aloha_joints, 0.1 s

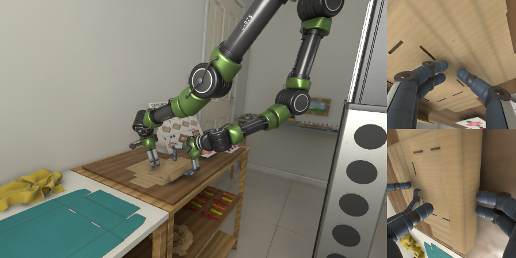R joints -52 3 67 -84 -46 -79, 480 72 830, 53 2 -85, -85 -4 -53, 59, tips 0 -34 131, 12 42 133, -12 41 133. L joints -4 28 38 52 -46 121, 612 83 814, -12 -27 -96, 79 -61 8, 14, tips 0 17 145, 12 -14 145, -12 -16 147. Torso joints 764. Base. Camera -33 796 1195, 52 -83 -22, -84 -54 6
[-0.070, 0.491, 0.660, 0.908, -0.802, 2.105, 0.11, 0.000, 0.017, 0.145, 0.012, -0.014, 0.145, -0.012, -0.016, 0.147, -0.900, 0.047, 1.172, -1.462, -0.805, -1.384, 0.47, 0.000, -0.034, 0.131, 0.012, 0.042, 0.133, -0.012, 0.041, 0.133, 0.764, 0.000, 0.000, 0.000]

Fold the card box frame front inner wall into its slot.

[-0.067, 0.517, 0.568, 0.974, -0.783, 2.024, 0.18, 0.000, 0.018, 0.145, 0.012, -0.030, 0.152, -0.012, -0.015, 0.147, -0.888, 0.068, 1.139, -1.507, -0.801, -1.343, 0.32, 0.000, -0.035, 0.131, 0.012, 0.022, 0.130, -0.012, 0.022, 0.130, 0.762, 0.000, 0.000, 0.000]
